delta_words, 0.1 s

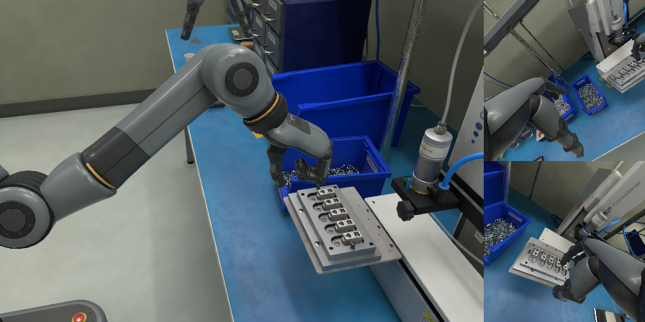R 91 422 524, -1 100 2, 100 1 1, 27, tips 17 16 123, 26 76 125, 6 44 75, -13 41 66. L -50 270 790, 0 100 0, -98 0 -22, 96, tips 17 13 122, 29 -106 123, 6 -107 125, -18 -107 121. Camera 692, 0 59 81, 100 0 0

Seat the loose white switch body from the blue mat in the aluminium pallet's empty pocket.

done
